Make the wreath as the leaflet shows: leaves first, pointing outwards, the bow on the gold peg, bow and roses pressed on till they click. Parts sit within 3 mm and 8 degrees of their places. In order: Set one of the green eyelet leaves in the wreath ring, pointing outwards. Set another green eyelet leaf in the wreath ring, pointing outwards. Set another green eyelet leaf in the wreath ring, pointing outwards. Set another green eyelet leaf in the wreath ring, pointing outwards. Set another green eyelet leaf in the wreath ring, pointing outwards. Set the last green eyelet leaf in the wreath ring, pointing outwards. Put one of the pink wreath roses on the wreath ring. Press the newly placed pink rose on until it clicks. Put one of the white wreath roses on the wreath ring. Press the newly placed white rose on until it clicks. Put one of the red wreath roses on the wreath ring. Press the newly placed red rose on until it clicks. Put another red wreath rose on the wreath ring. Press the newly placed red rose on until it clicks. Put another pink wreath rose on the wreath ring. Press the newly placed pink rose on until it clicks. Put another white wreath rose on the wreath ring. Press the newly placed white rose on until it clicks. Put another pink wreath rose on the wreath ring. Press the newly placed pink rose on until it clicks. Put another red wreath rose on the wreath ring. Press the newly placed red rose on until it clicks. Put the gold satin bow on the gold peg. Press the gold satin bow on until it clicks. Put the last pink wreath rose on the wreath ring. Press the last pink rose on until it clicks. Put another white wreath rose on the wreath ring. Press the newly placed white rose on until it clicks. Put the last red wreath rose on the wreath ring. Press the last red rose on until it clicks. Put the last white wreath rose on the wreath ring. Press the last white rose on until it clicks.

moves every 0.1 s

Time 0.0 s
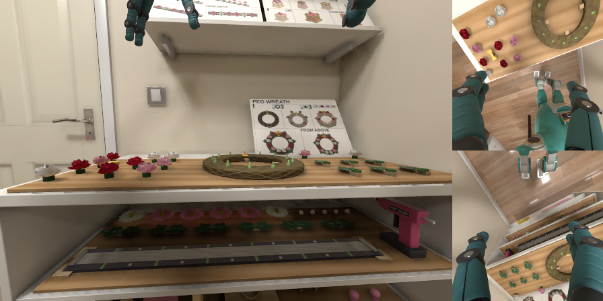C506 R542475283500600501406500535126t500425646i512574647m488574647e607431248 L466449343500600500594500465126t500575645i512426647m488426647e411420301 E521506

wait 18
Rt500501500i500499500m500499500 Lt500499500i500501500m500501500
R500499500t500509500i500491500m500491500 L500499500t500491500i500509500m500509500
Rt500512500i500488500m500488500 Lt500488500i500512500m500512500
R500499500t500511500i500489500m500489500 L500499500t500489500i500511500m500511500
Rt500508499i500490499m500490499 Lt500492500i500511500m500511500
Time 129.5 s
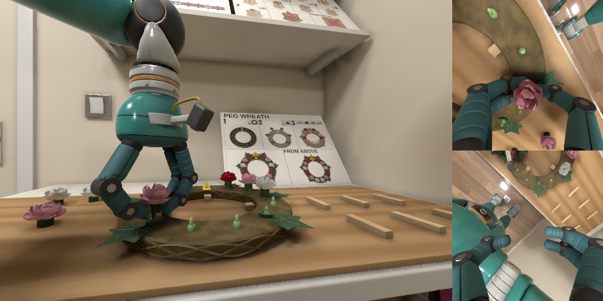C500 R525454286500600500559501581049t500467630i512532631m488532631e595422285 L476522305500600500447500415008t500517630i512493631m488491631e408441283 E491500

L500506500
L500505500
hold
hold
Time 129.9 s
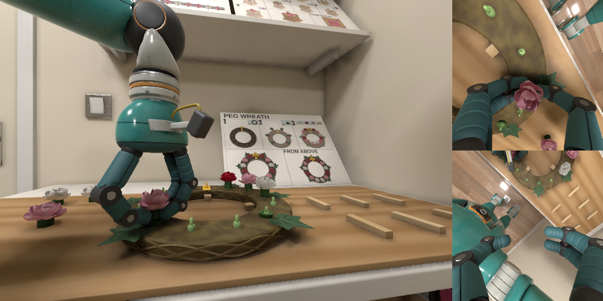C500 R525454286500600500559501581049t500467630i512532631m488532631e595422285 L476523305500600500447500415007t500517629i512493631m488492631e408442284 E491500

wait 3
Lm500501500
Lt500499500m500501500
Lt500502500i500498500m500498500
Lt500503500i500497500m500497500
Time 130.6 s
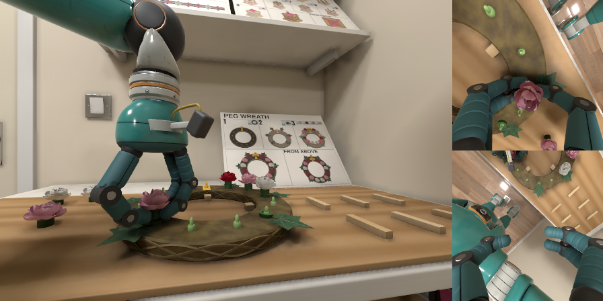C500 R525454286500600500559501581049t500467630i512532631m488532631e595422285 L476523305500600500447500415008t500517629i512493631m488491631e408442284 E491500

Lt500505500i500495500m500495500
Lt500508500i500488500m500488500
Lt500514500i500481500m500480500
Lt500514503i500480500m500481500
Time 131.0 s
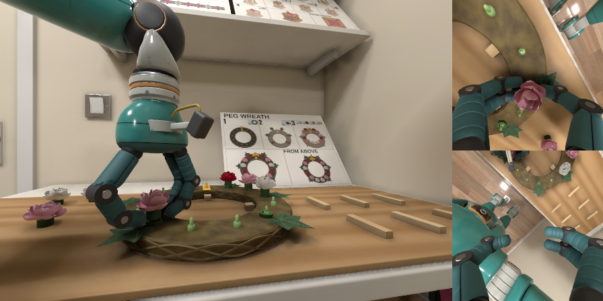C500 R525454286500600500559501581049t500467630i512532631m488532631e595422285 L476523305500600500447500415028t500526630i512482631m488481631e408442284 E491500

Lt500508502i500486501
hold
hold
Lt500500499i500499500
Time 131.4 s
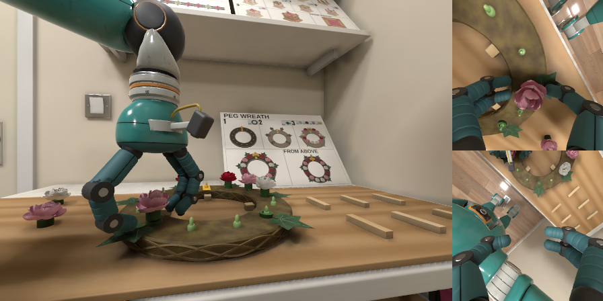C500 R525454286500600500559501581049t500467630i512532631m488532631e595422285 L476523305500600500447500415049t500534631i512468631m488468631e408442284 E491500

hold
hold
L500493500
L500486500
L500478500
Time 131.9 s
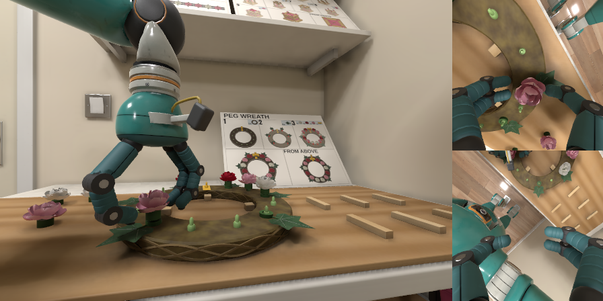C500 R525454286500600500559501581049t500467630i512532631m488532631e595422285 L476521305500600500447500415049t500534630i512468631m488468631e407441283 E491500

L500474502e499487493
L504480508e505489497
L508490514
L510497516
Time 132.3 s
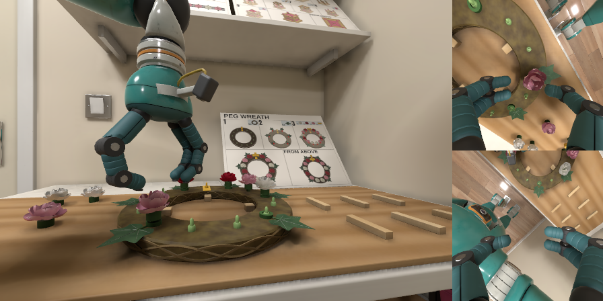C500 R525455286500600500559501581049t500467630i512532631m488532631e595422285 L477513308500600500447500415049t500534630i512468631m488468631e409438282 E491500

L508500514
L504504508
L501507502
L500510500
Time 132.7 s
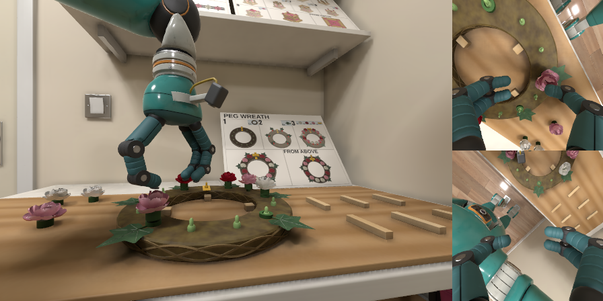C500 R525455286500600500559501581049t500467630i512532631m488532631e595422285 L480514312500600500447500415049t500534630i512468631m488468631e412439284 E491500

L500511500
L500511500
L499513500
hold
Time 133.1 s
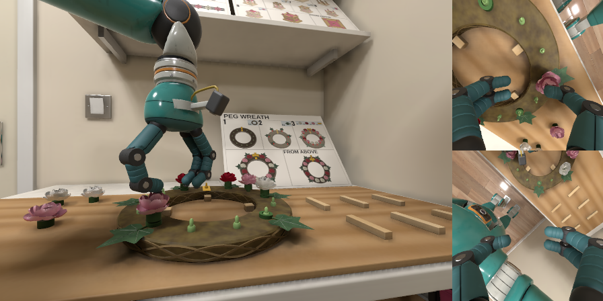C500 R525455286500600500559501581049t500467630i512532631m488532631e595422285 L480516312499600499447499415047t500532627i512468631m488468631e413441286 E491500

L499511500t500502505
Lt500503506
hold
L499510500t500504507
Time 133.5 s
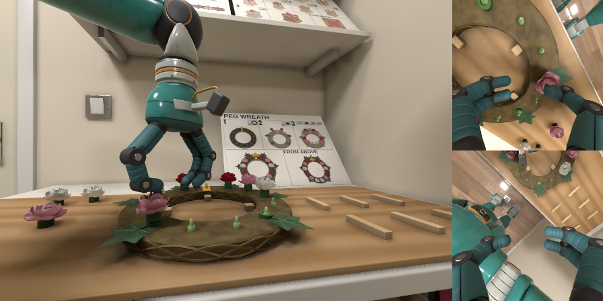C500 R525455286500600500559501581049t500467630i512532631m488532631e595422285 L480515312499600499447498415047t500532627i512468631m488468631e413441286 E491500

L499503500
L498495501
L492489504502495499500t500505505
L484485508502489499500
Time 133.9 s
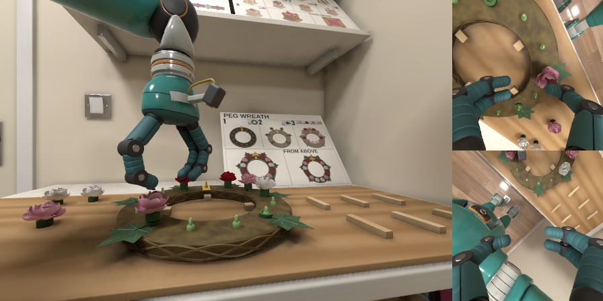C500 R525454286500600500559501581049t500467630i512532631m488532631e595422285 L478512313499600499451499413051t500535634i512468631m488468631e412439284 E491500

L474488515501481499500t500500499e484493489
L466496520500475499500t500498497e482495488
L462500523500471500500t500498496e481501490
L460501524500470500500e482503491
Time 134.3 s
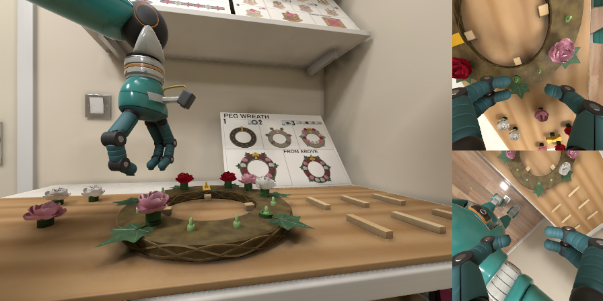C500 R525454286500600500559501581049t500467630i512532631m488532631e595422285 L463510322500600500488500401049t500534631i512468631m488468631e404438280 E491500

L459500524500470500500
L460500523500470501500
L460501523500469501500
L460500524501470500500
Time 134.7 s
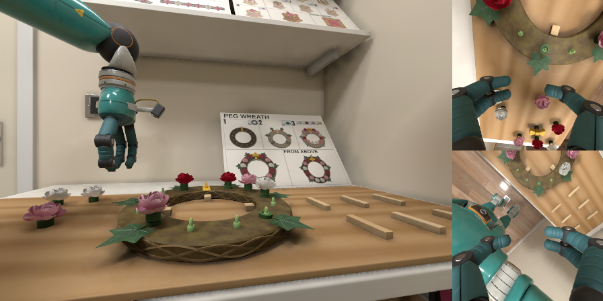C500 R525455286500600500559501581049t500467630i512532631m488532631e595422285 L445510333500600500534500406049t500534630i512468631m488468631e398440277 E491500

L460500524500470500500
L461501523500470501500e497503499
L464503521500473501500e499502500
L470505518501478501500
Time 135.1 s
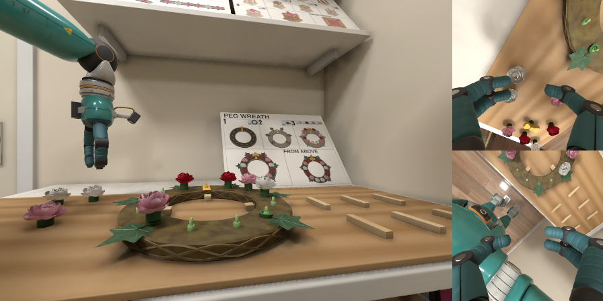C500 R525454286500600500559501581049t500467630i512532631m488532631e595422285 L429510343500600500570499428049t500534630i512468631m488468631e396442276 E491500

L481511511500486500500
L491516505500493500500
L497511502
hold
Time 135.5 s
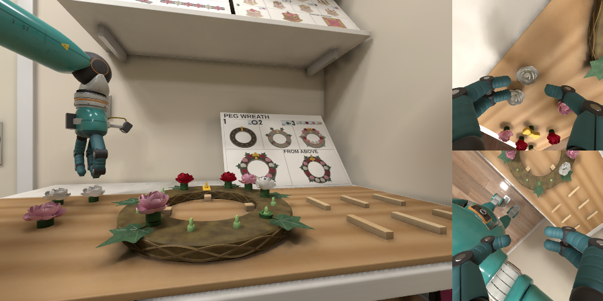C500 R525455286500600500559501581049t500467630i512532631m488532631e595422285 L425515345500600500577500436049t500534630i512468631m488468631e395445277 E491500

hold
hold
hold
L501508501
L502517502
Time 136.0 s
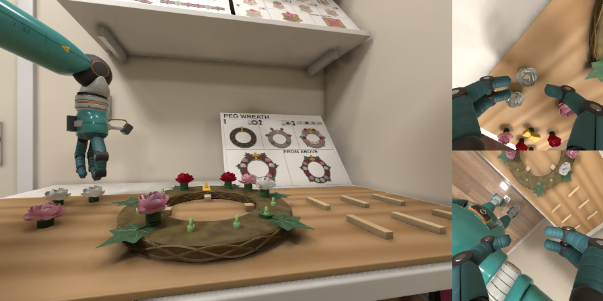C500 R525455286500600500559501581049t500467630i512532631m488532631e595422285 L425518345500600500577500436049t500534630i512468631m488468631e395445277 E491500

L501524501500499501500
L500525501
L500523500500500500500
L500519500
